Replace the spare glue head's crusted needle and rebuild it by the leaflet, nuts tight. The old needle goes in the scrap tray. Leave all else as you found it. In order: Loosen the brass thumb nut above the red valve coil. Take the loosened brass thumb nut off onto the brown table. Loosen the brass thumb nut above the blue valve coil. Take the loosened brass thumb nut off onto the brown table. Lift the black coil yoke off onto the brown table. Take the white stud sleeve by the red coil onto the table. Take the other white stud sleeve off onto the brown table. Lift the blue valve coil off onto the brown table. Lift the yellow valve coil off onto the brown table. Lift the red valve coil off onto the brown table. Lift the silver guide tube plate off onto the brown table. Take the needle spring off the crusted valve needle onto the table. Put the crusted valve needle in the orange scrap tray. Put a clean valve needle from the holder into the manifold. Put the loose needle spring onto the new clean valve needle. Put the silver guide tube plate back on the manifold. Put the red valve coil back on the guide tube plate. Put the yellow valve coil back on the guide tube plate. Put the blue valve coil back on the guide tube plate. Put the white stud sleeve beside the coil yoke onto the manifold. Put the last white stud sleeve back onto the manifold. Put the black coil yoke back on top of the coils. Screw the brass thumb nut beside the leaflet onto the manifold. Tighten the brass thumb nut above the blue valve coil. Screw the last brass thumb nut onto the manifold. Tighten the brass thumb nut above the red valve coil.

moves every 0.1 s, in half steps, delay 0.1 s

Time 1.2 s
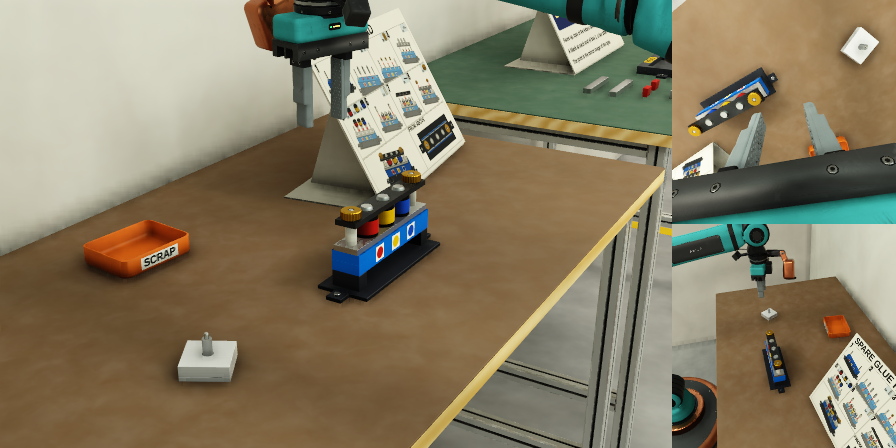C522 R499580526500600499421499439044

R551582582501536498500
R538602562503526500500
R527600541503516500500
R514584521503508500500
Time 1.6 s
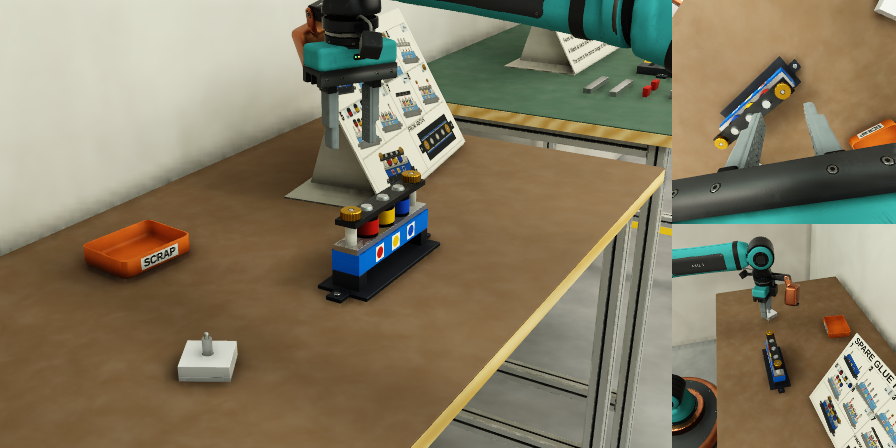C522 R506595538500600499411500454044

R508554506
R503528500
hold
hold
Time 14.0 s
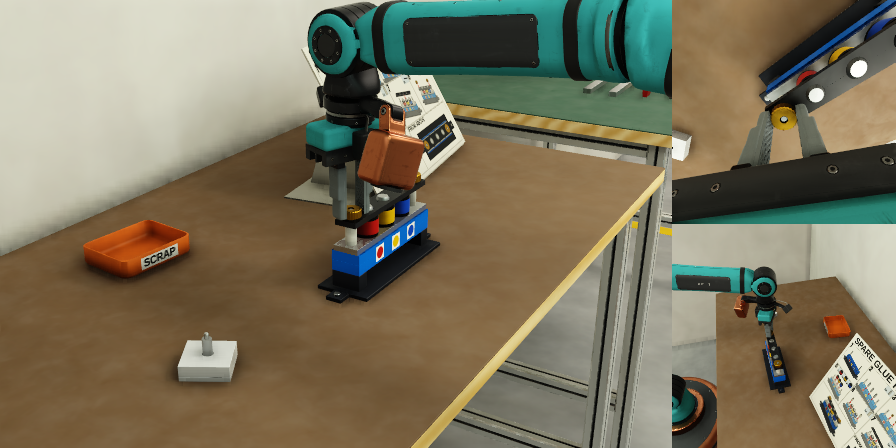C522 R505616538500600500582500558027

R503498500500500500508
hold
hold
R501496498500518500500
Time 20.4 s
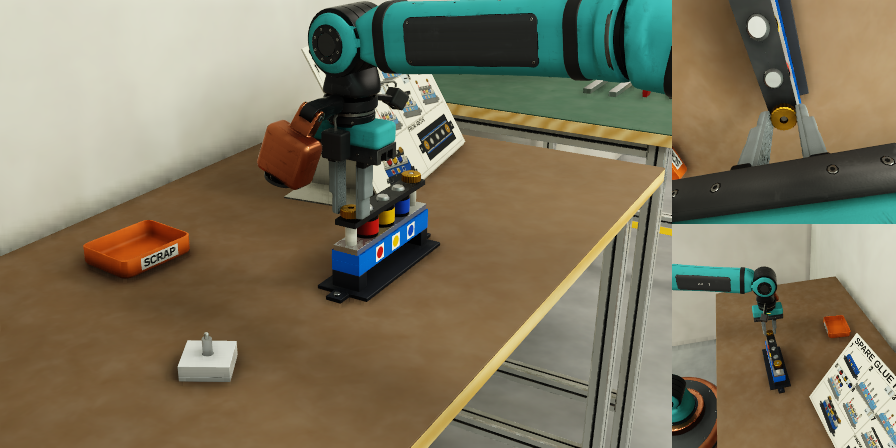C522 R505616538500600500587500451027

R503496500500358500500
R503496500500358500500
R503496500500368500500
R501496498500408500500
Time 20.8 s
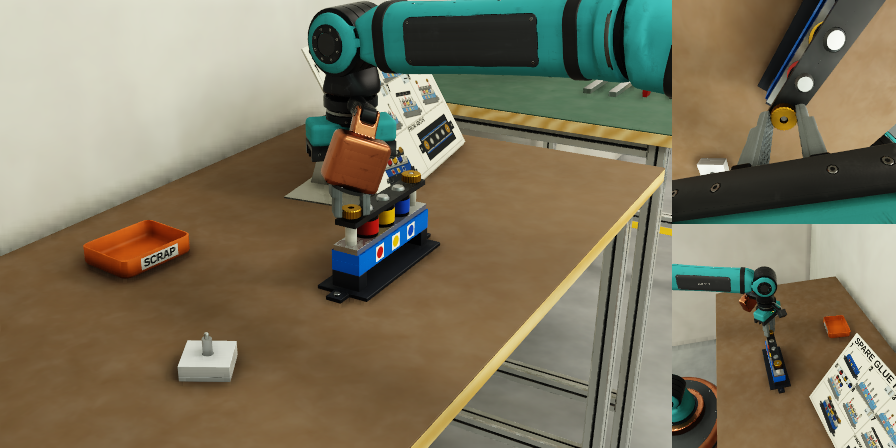C522 R505616538500600500592500539027

R501496498500452500500
hold
hold
hold
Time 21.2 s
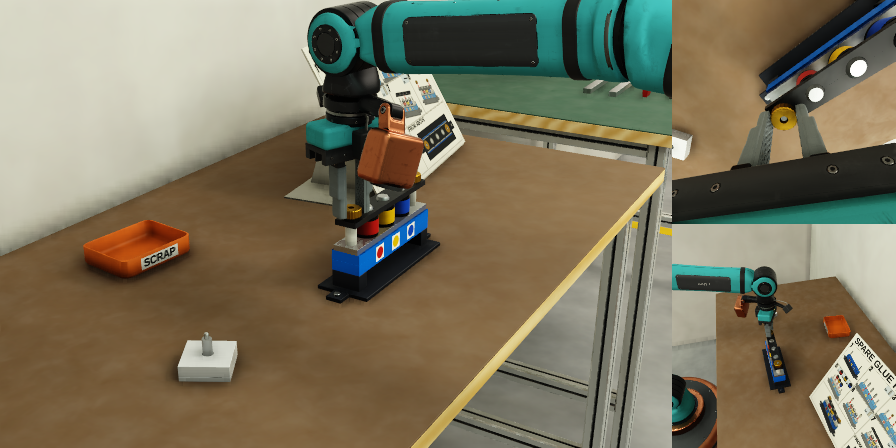C522 R505616538500600500582500557027

R503496500500500500510
R503496500500500500508
hold
R501498498
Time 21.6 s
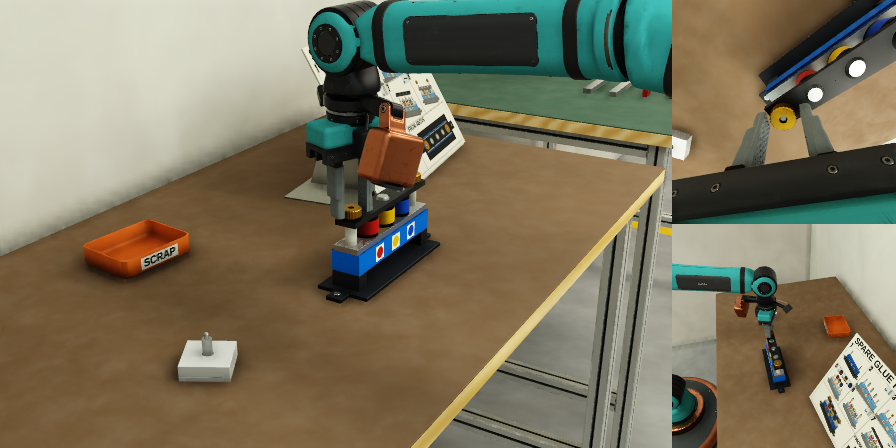C522 R506615538500600500582500557035

R500500497500510500500
R501498498500548500500
R501498498500592500500
R501498498502624501500
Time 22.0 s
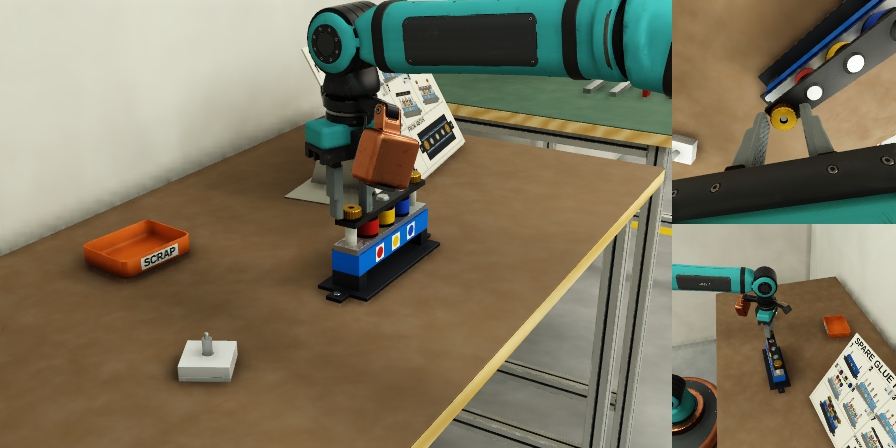C522 R506615538500600500592500539035

R501498498502638501500
R502498497500640500500
R502498497500642500500
R501498498500640500500
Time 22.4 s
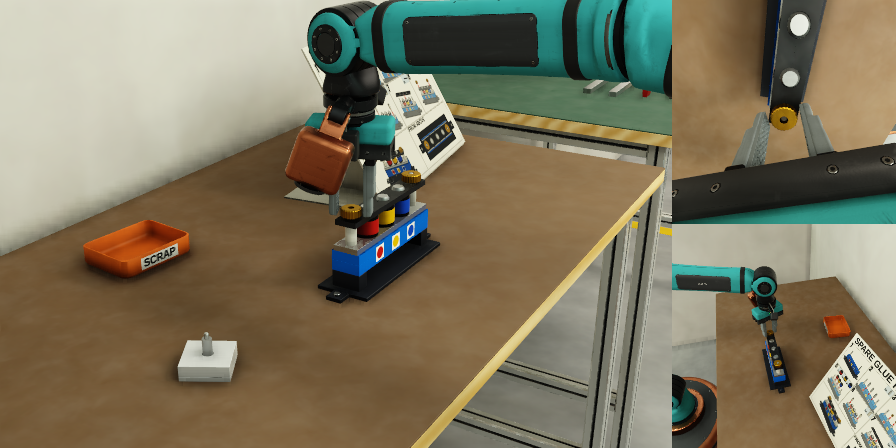C522 R506615538500600500592499461035

R501498498502640501500
R501496498502640501500
R501496498502640501500
R501498498500640500500
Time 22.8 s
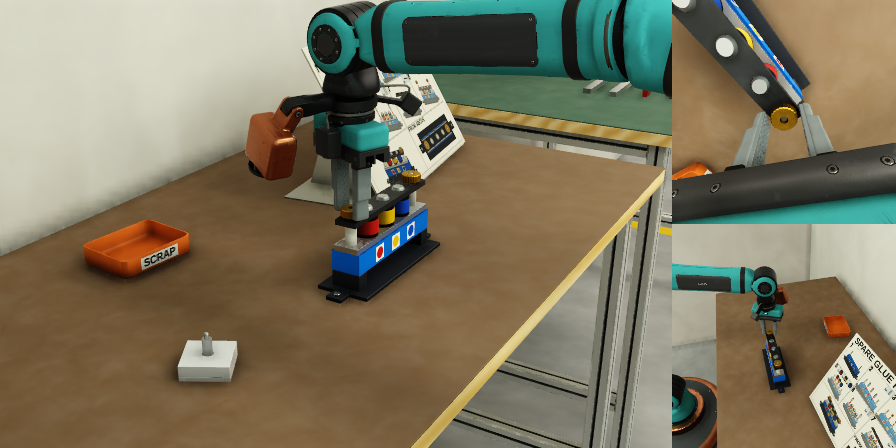C522 R505615538500600500536500407035

R501498498500640500500
R501498498500640500500
R501498498502642501500
R502498497502642501500
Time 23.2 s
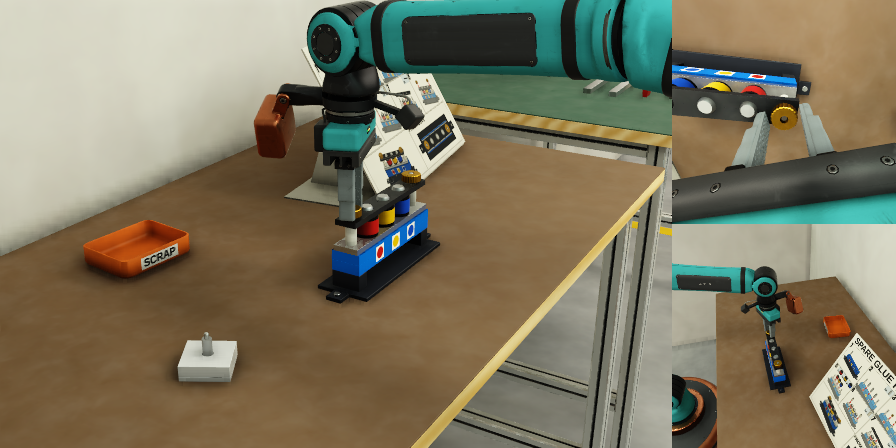C522 R505615538500600499467500406035

R502498497502640501500
R502498497500640500500
R501498498500640500500
R501498498501640498500
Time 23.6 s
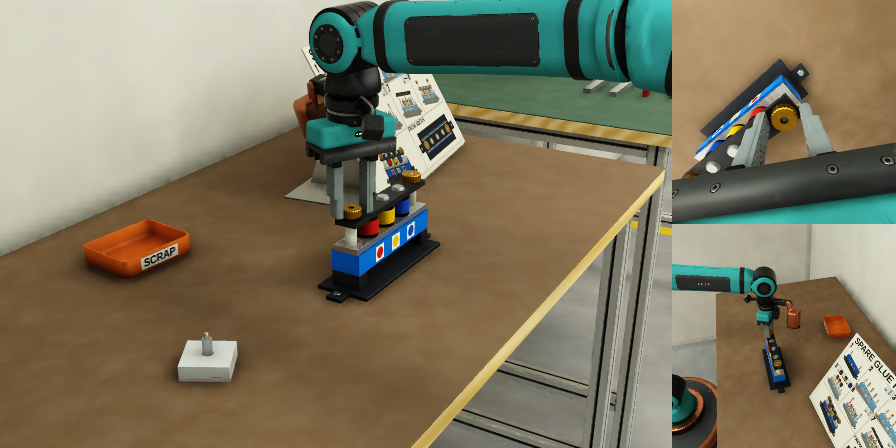C522 R506616538500600500405499468035

R501496498501640498500
R501496498501640498500
R501498498500640500500
R501498498500640500500
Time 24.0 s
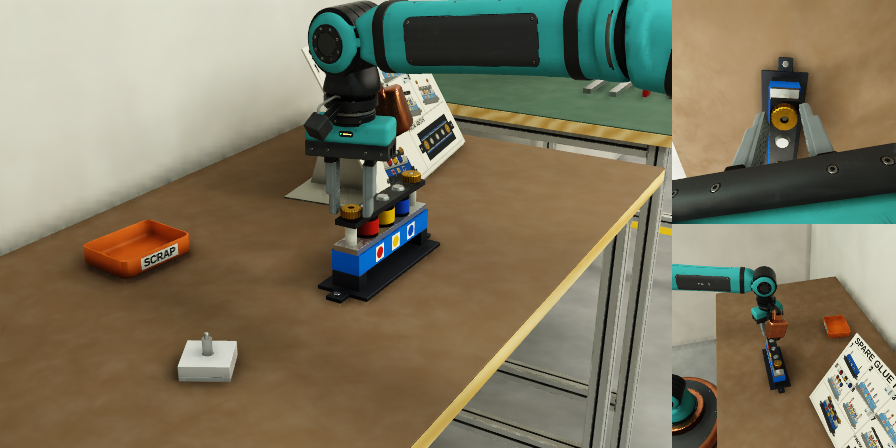C522 R506615538500600500411500547035

R501498498500640500500
R501498498500640500500
R501498498500640500500
R501498498500640500500
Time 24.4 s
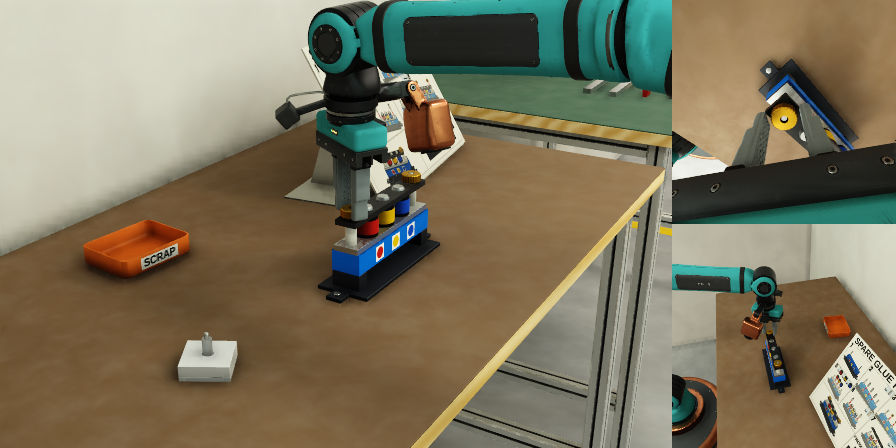C522 R506615538500600500463500593035

R501498498500642500500
R501498498500620500500
R503498500499582502500
R503498500499540502465
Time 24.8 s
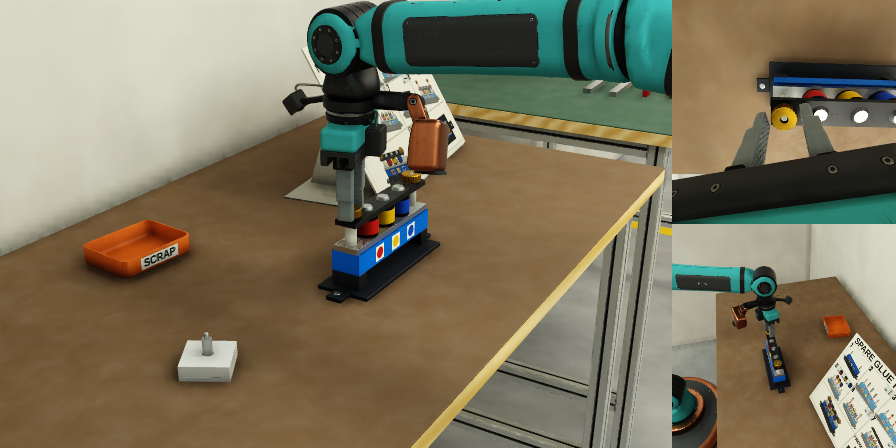C522 R505616538500600501541499591035

hold
R501496498500504500500
hold
R501496498500476500500
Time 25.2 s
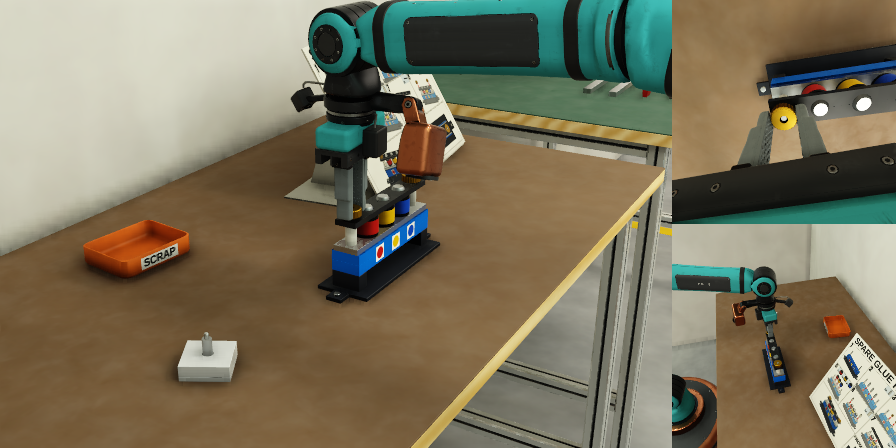C522 R506616538500600500547500588027

R501496498500432500500
R501496498500390500500
R501496498500368500500
R501496498500360500500
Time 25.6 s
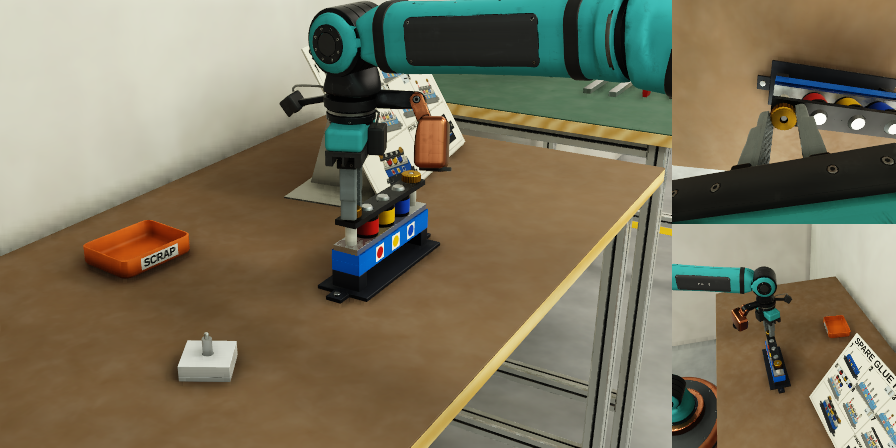C522 R506616538500600500500500600027

R501496498500358500500
R501496498500358500500
R501496498500358500500
R501496498500358500500
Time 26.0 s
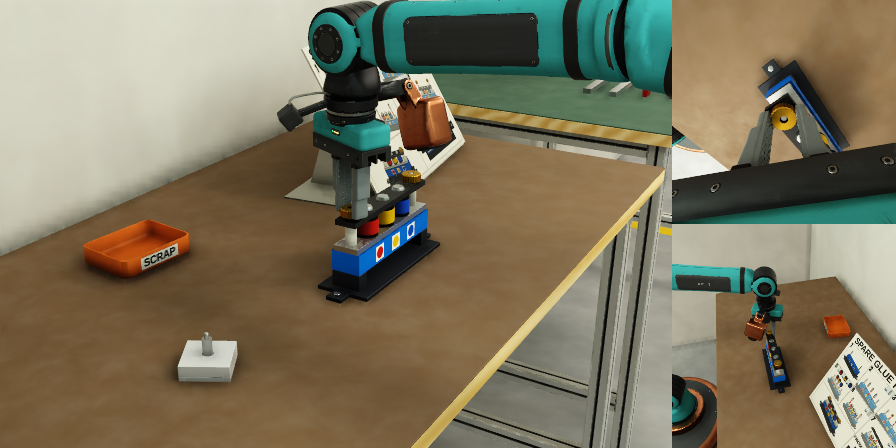C522 R506615538500600500435500576027

R501496498500358500500
R501496498500360500500
R501496498500360500500
R501496498500358500500
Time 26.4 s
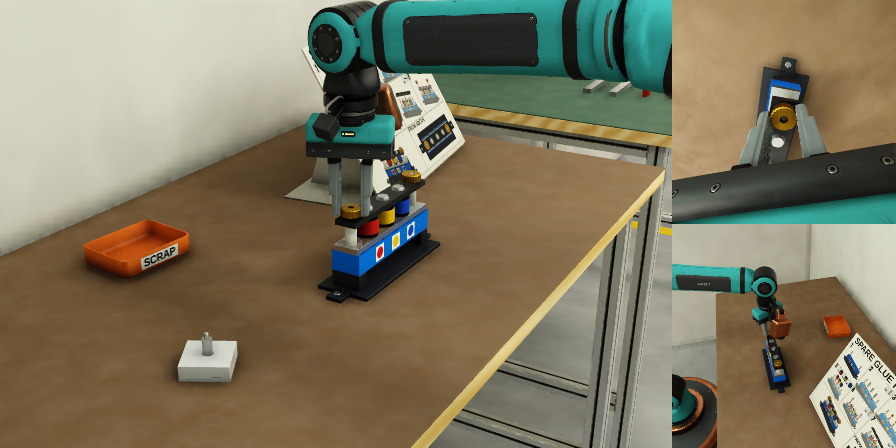C522 R505615538500600500400500495027

R502496497500358500500
R502496497500358500500
R502496497500358500500
R502496497500358500500
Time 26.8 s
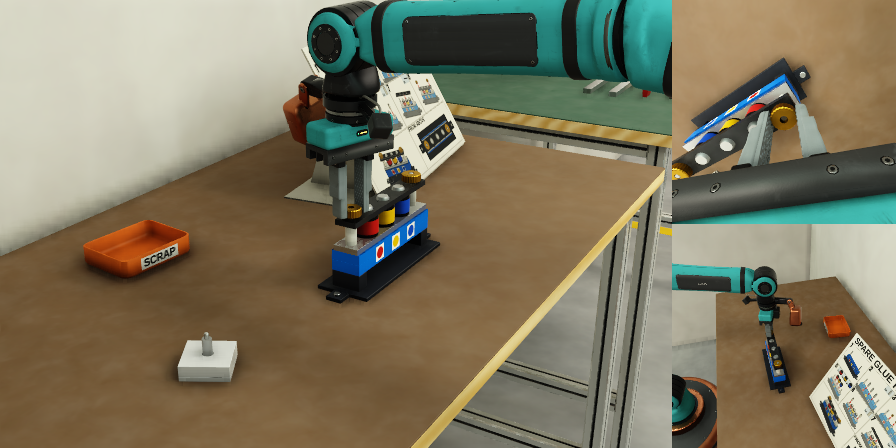C522 R505615538500600500428500431027

R504496498500358500500
R504496498500360500500
R503496500500360500500
R503496500500358500500
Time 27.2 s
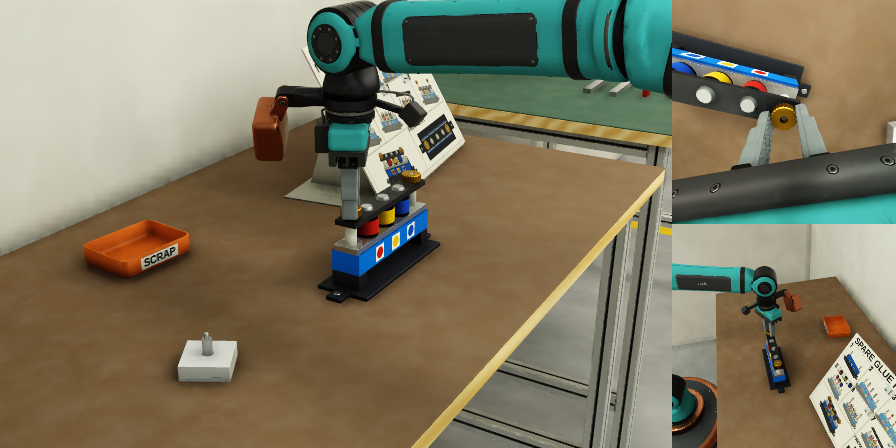C522 R505615538500600500501500400027

R503496500500358500500
R503496500500358500500
R503496500500358500500
R503496500500358500500
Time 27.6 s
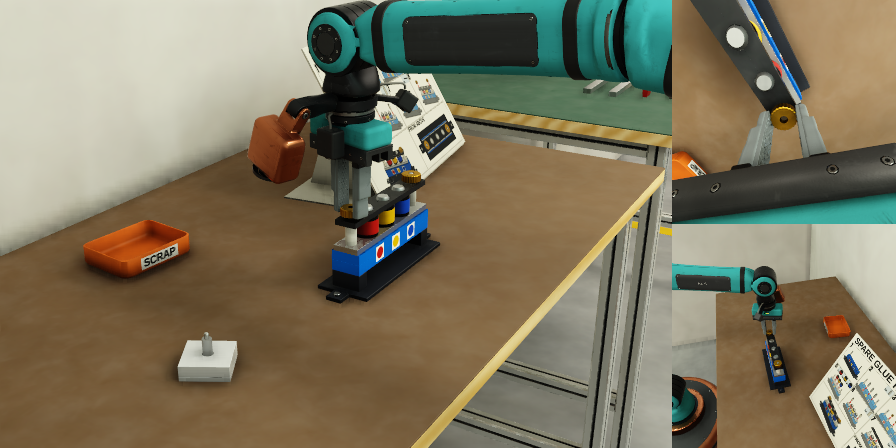C522 R505615538500600500573500432027

R503496500500358500500
R503496500500360500500
R503496500500360500500
R503496500500364500500
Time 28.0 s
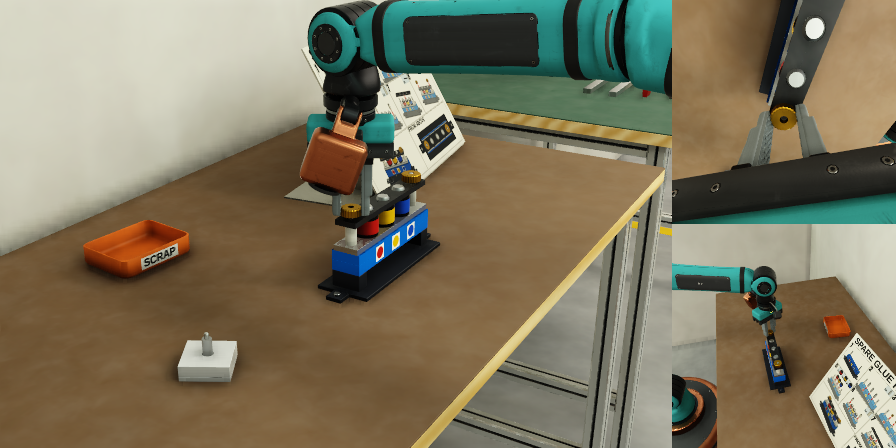C522 R505615538500600500599500516027

R503496500500398500500
hold
R501496498500480500500
hold
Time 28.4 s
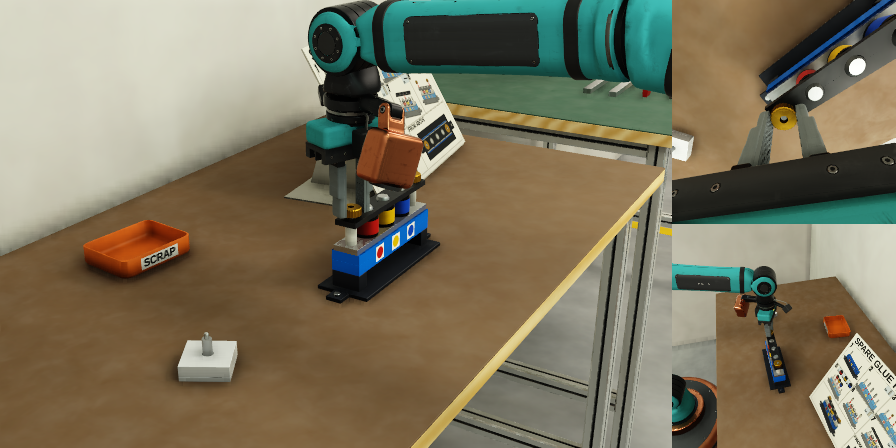C522 R506615538500600500582500557027

hold
hold
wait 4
R503496500500500500510
R503496500500500500508
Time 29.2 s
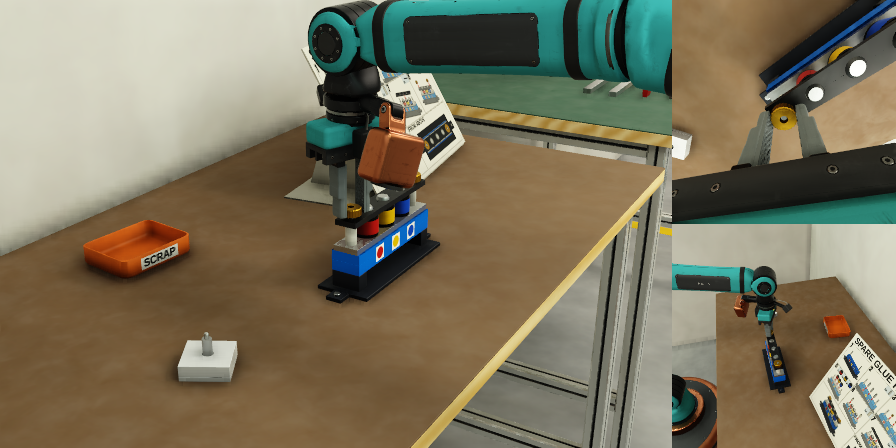C522 R506615538500600500582500558037

hold
R501498498
R501498498500520500500
R501498498500562500500
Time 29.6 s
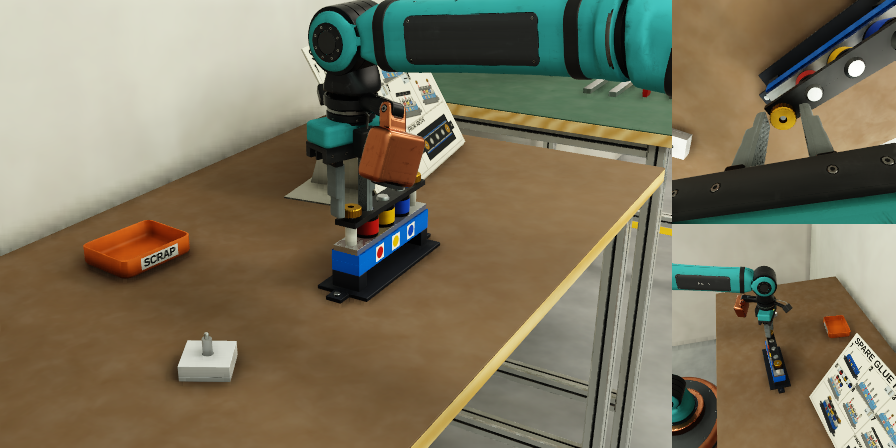C522 R506615538500600500583500556035

R501498498500604500500
R501498498500630500500
R501496498500640500500
R501496498500642500500
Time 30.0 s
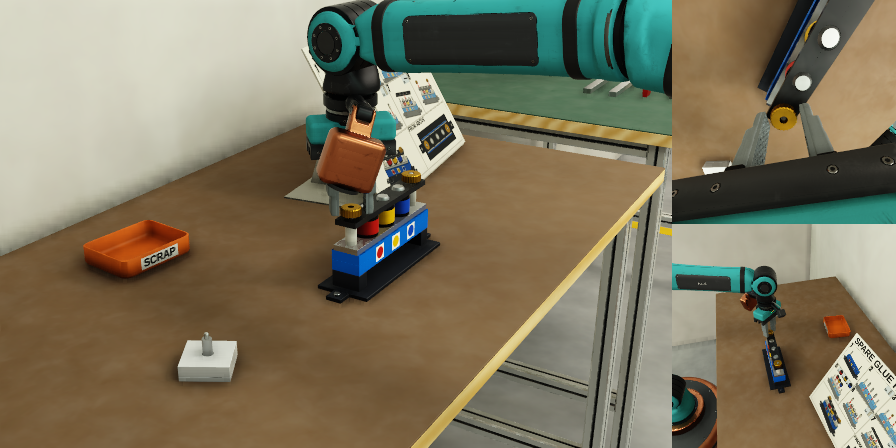C522 R506615538501600500600499495035

R501496498502642501500
R501498498502640501500
R501498498502640501500
R501498498500640500500
